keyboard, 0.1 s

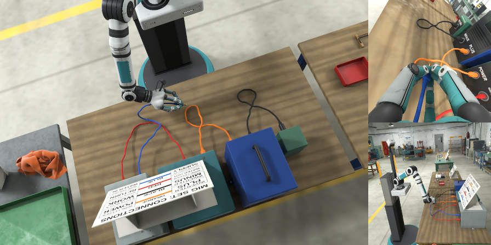R -163 1373 577, 87 49 -6, -23 29 -93, 10, tips 0 -9 146, 7 -1 146, 4 9 146, -11 16 146, -19 -8 146. Base. Camera 1490, -9 94 33, 99 10 0

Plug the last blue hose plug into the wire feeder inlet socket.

> a7 s18 i1 e5 l2 x10
